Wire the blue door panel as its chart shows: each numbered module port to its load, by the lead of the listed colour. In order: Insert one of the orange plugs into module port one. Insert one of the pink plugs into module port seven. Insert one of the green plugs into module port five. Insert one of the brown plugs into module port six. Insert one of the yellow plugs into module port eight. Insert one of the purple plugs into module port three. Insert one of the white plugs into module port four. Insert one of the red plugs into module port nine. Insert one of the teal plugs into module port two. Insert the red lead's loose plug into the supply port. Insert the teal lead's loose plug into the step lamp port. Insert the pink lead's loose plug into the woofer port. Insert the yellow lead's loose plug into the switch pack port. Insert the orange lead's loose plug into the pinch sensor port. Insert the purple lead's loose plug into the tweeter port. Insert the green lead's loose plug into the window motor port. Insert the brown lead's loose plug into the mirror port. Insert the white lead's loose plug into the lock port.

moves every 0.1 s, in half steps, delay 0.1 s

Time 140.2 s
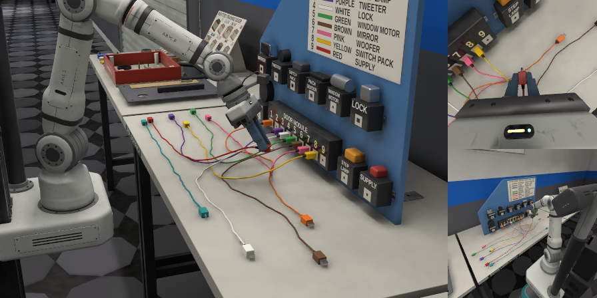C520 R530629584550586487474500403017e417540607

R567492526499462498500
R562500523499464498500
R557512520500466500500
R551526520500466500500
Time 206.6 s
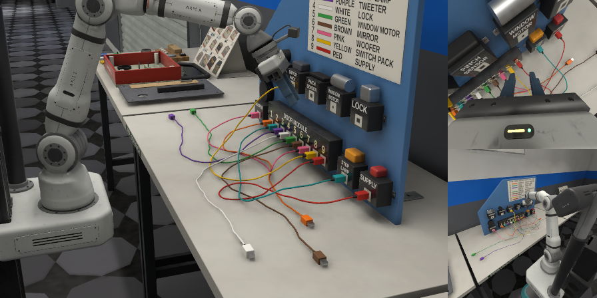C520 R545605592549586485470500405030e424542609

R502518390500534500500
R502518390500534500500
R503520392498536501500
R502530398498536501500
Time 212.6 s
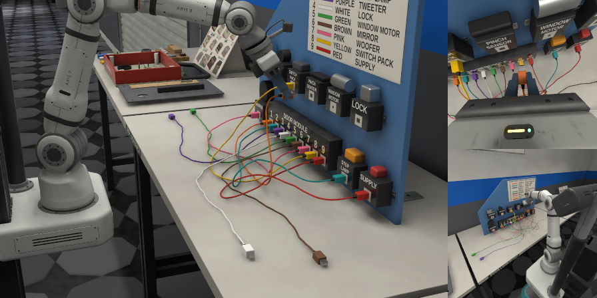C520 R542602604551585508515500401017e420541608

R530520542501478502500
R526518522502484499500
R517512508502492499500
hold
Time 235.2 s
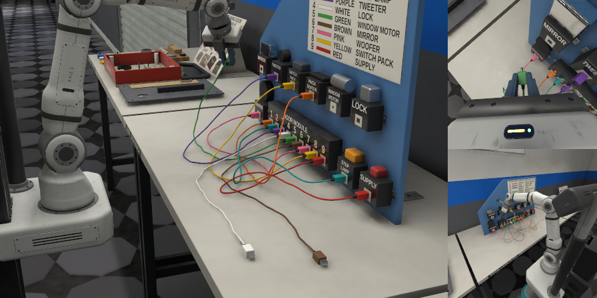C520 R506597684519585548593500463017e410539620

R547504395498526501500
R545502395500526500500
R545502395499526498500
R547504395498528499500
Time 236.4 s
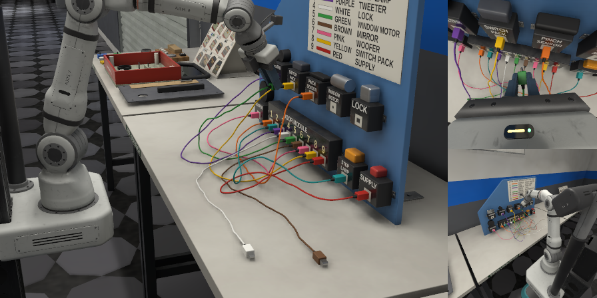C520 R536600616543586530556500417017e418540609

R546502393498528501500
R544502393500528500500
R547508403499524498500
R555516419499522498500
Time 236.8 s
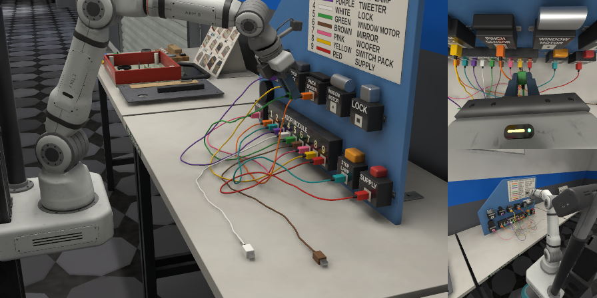C520 R547601591548586520537500407017e429545602

R556522446500516500500
R546524478
R529518499498502499500
R512506505
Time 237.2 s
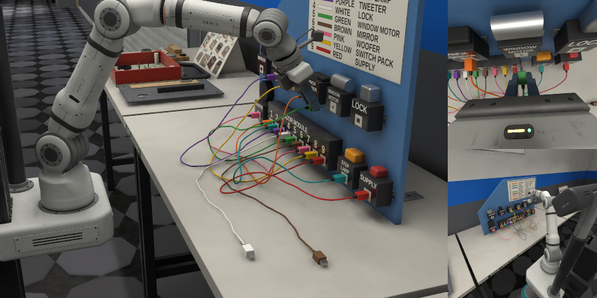C520 R557605584549586516531500405017e439550599

R503500503
hold
hold
hold
hold
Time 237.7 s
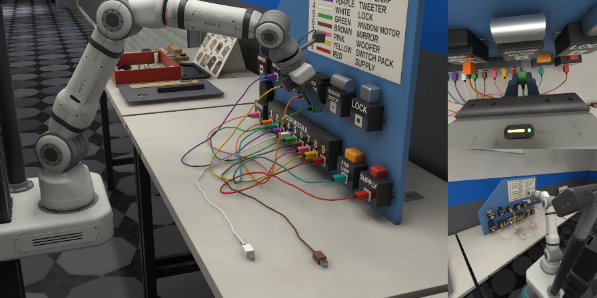C520 R558605584549586515530500405017e439550599

hold
R513500503
R526500506
R529502507
R522500505
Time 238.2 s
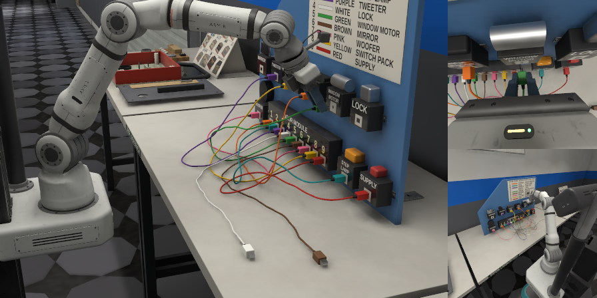C520 R561606585549586515530500405017e441551599

R518498504
R518498506
R516498506
R516500506
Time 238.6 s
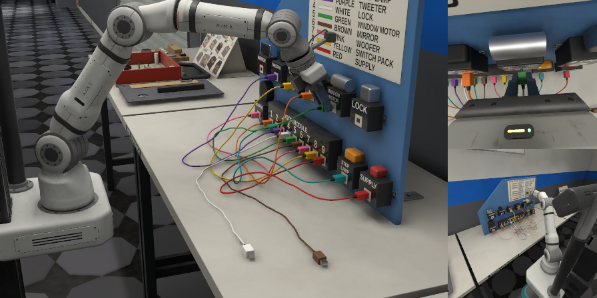C520 R564606586548586515530500405017e445554599

R518500506
hold
R507500502
R502500501
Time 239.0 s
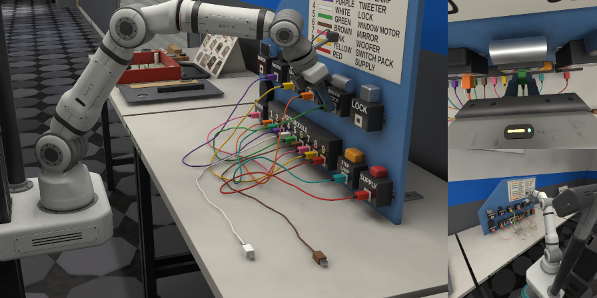C520 R565606586548586515530500405017e447555599

R498498501
R496498499
hold
hold
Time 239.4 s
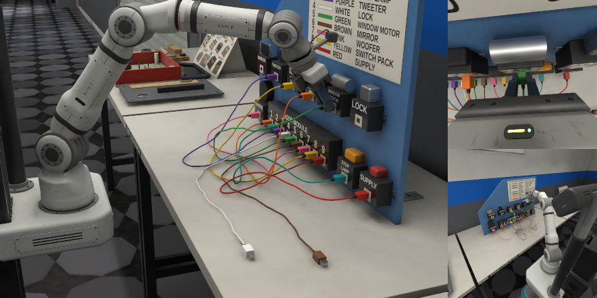C520 R565606586549586515530499405017e445554599

R498498501500500500500
hold
hold
hold
R498498501500500500513
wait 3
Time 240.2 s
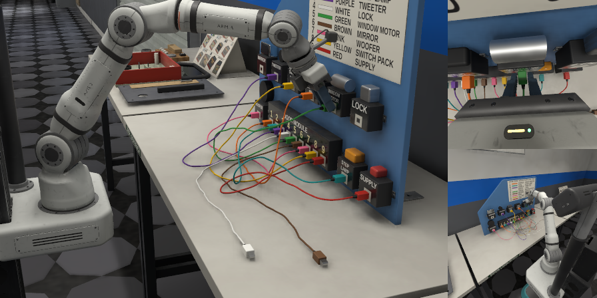C520 R565605586549586515530499405026e445554599

R497494497500502500500
R488478493500508500500
R478462485500516500500
R471456468500526500500
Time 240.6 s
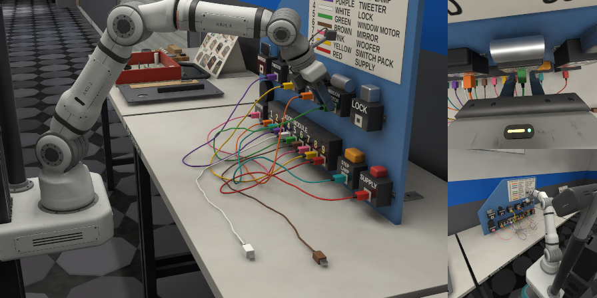C520 R564604585550586514528499404030e444553599

R472466449502534499500
R479494429501536502500
R484518415501538502500
R489534410500538500500
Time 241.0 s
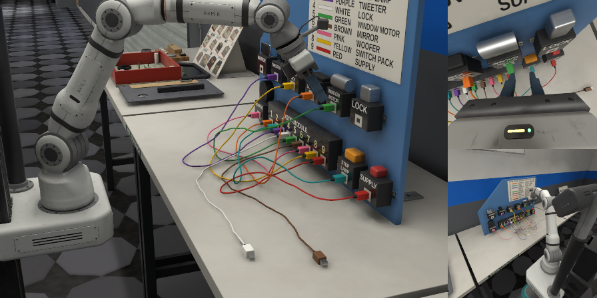C520 R558598573551586501502500400030e439550597

R486538407500538500500
R488540406500538500500
R488542406500538500500
R486540407498538501500
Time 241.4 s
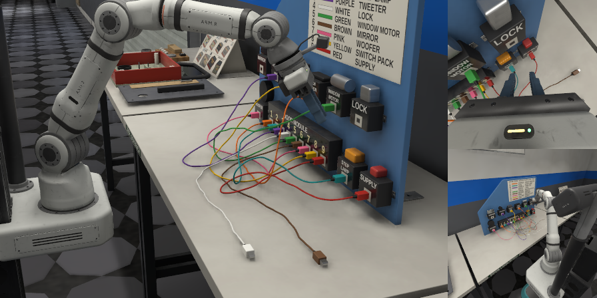C520 R556606553550586487474501404030e440551593

R486540408498538501500
R488540408500538500500
R486540407500538500500
R486538407500538500500
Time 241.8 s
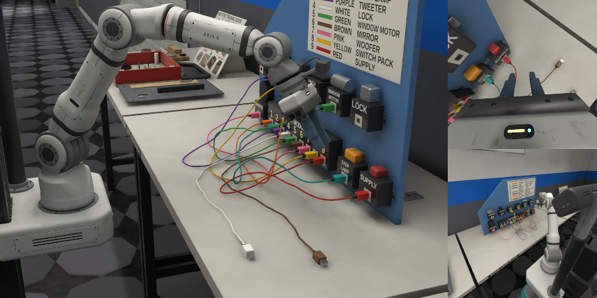C520 R553614535545586475451500413030e443554588

R486538408498538501500
R486540408498536501500
R485542411500536500500
R485546419500536500500
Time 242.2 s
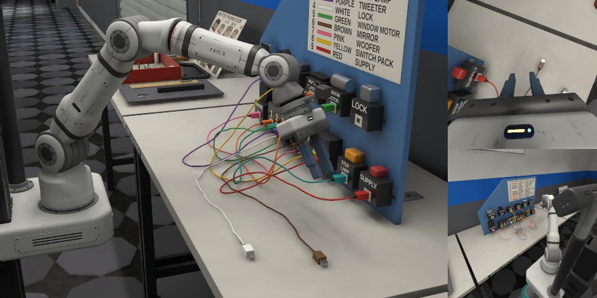C520 R550624513535586462426500432030e450563579

R486554431500536500500
R490562445498534499500
R491568457498532501500
R493572473500530500500
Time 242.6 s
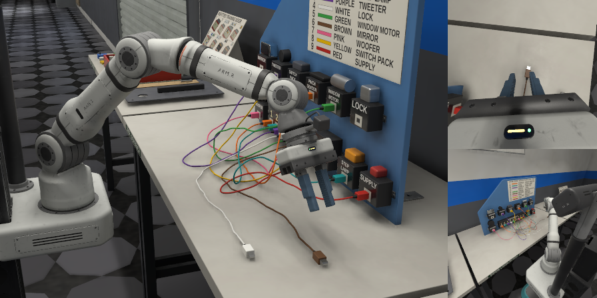C520 R548634500525586455413500451030e454569574

R496570485500526500500
R496558493500518500500
R499540498500512500500
R500518500
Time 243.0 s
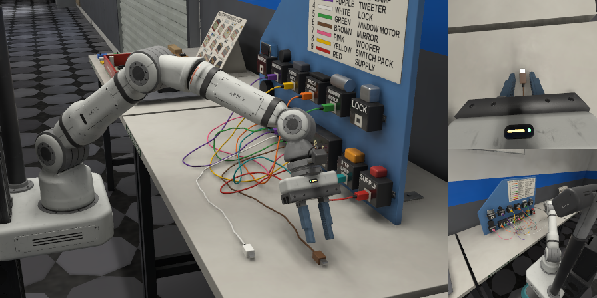C520 R547649496516586452405500468030e460576571

R500504500
hold
hold
hold
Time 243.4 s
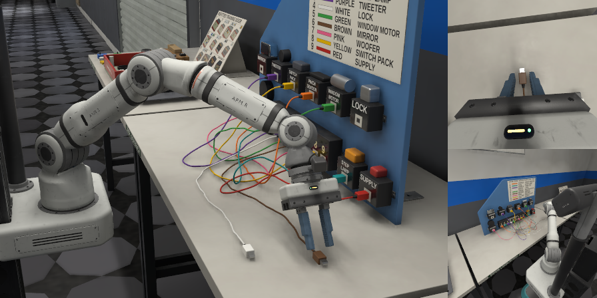C520 R547651496515586451404500471030e460577571

R499514498
R499526498
R499532498498498501500
R498524501
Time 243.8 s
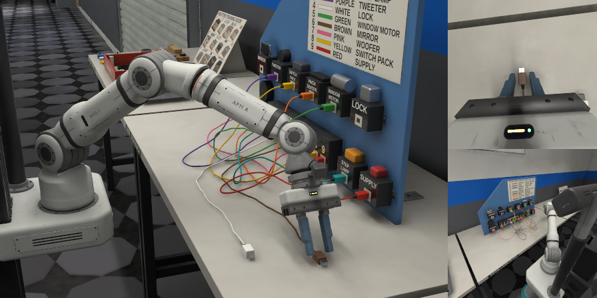C520 R547655495515586451404500471030e461578570

R498514501500500500500
hold
R500500500
hold
R500500500500500500470
hold
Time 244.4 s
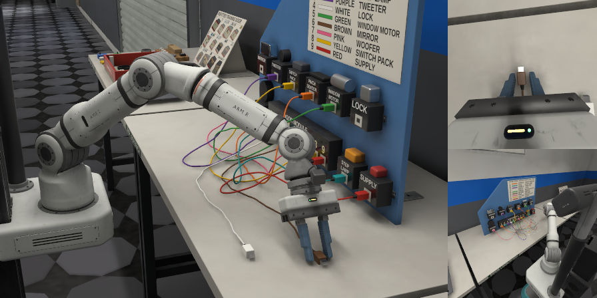C520 R547658496515586451405500470030e461579570

hold
hold
hold
hold
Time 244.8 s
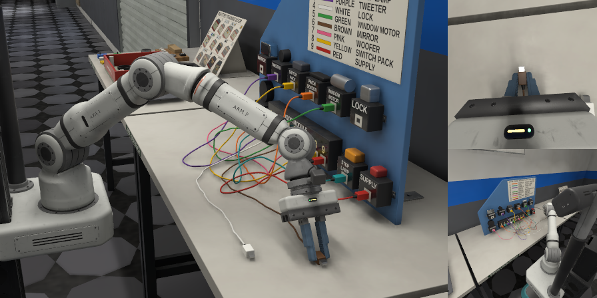C520 R547658495515586451405500470017e461579570

R500496500
R500480500
R500456500
R499428502
R500406506500498500500
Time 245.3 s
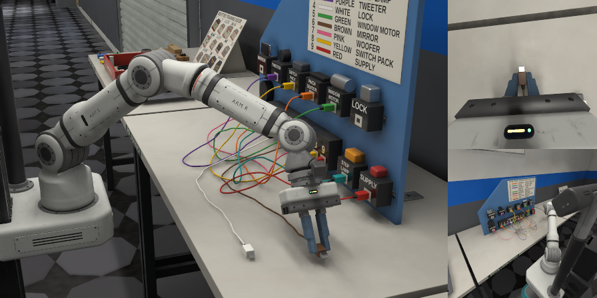C520 R547649496515586451404500470017e460576571

R499394513
R496392518500496500500
R495394528500494500500
R494396539500490500500
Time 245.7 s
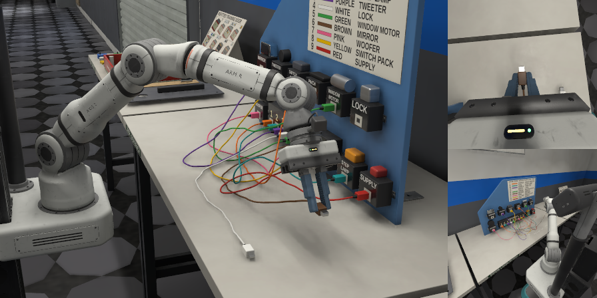C520 R546626499517586451406500467017e456570575

R493404553500488500500
R490412565500486500500
R489424575500482500500
R487434586500480500500
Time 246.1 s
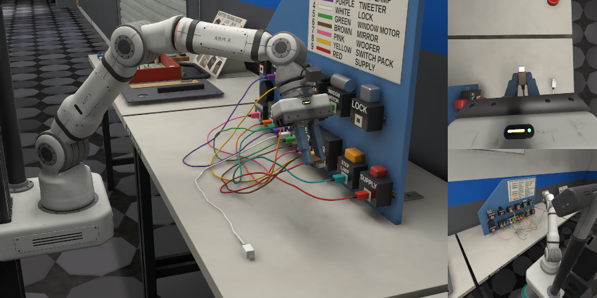C520 R544609511521585453409500459017e450562580

R485448595500478500500
R486460603502478501500
R484472605502476501500
R483482608500476500500
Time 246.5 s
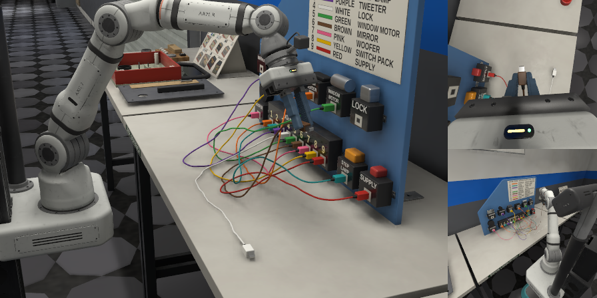C520 R541598534530586458418500442017e437550593

R483490610500476500500
R484496612502474501500
R484502612502474501500
R483502610500476500500
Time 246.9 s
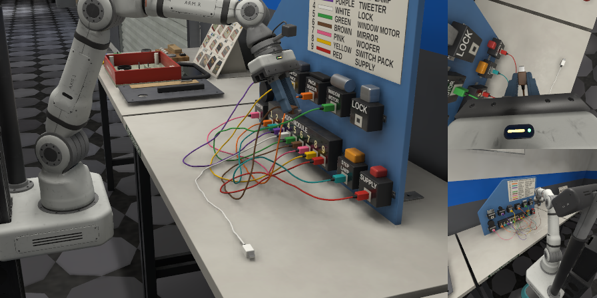C520 R537597555536586463429500430017e428544601

R484502612500476500500
R484504612502474499500
R481504610502474499500
R481502610502474501500
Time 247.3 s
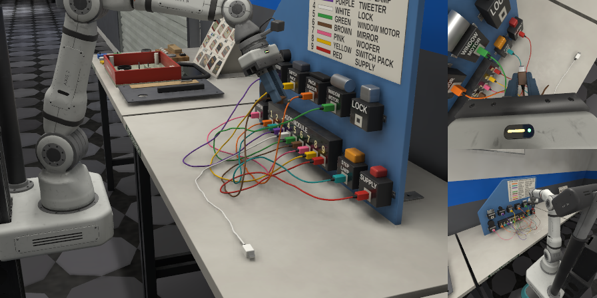C520 R533598582544585471445500417017e415540609

R484502612501474502500
R484504612500474500500
R482502612502476499500
R481502610502476501500
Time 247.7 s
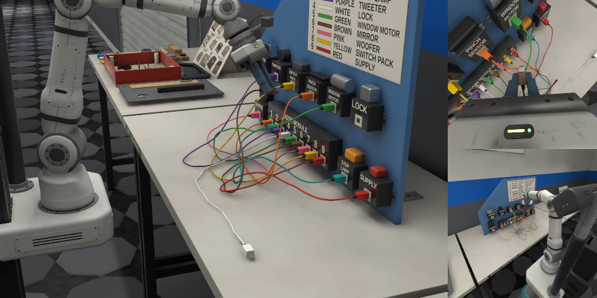C520 R530598603548585479460500409017e410538612

R484502612501474502500
R484504612500474500500
R482504612502474499500
R481502610502474499500
